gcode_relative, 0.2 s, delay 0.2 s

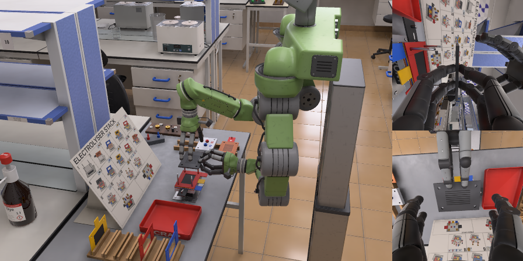R 431 -50 217, -1 -1 -100, 2 100 -1, 126, tips 18 -74 147, 18 74 147, -18 74 147, -18 -74 146. L 390 -51 161, 100 0 1, -1 0 100, 0, tips 19 6 146, 18 -9 146, -18 -9 146, -18 7 146. Base. Camera -21 1324 1076, 26 -84 -48, -96 -28 -4

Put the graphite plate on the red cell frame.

T1 G91 G1 X0.8 Y-0.7 Z-15.2
T2 G91 G1 X-0.2 Y0.5 Z-0.1 A0.0 B0.0 C0.0 S0.5
